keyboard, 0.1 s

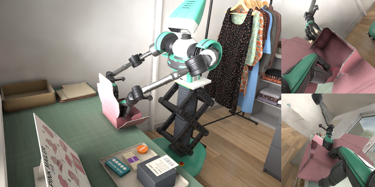R -153 598 1302, 13 80 -59, 23 -60 -76, 85, tips 15 -3 124, 21 97 125, 4 96 125, -13 97 122, -28 97 106. L -85 622 1089, -23 96 -14, 49 -1 -87, 0, tips 17 -41 124, 22 -54 126, 8 -50 124, -12 -46 121, -28 -49 109. Base. Camera 1440, 1 39 92, 100 -3 0

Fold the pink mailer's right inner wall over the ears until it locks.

R> a5 s3 i2 q2 j3 x1
